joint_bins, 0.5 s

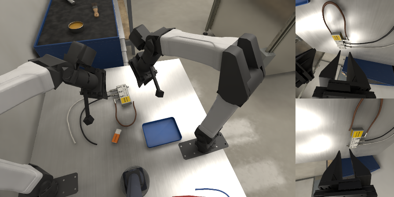R joints 29 1 106 48 86 12, 347 -118 118, 33 27 -90, -33 93 15, 26. L joints 42 -3 109 43 91 21, 311 53 132, 40 -34 -85, 40 90 -18, 24. Camera -90 -20 636, 56 -16 -81, -27 -96 0

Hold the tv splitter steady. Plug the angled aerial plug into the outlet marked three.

135 119 134 126 143 128 90 128 128 128 128 128 128 83
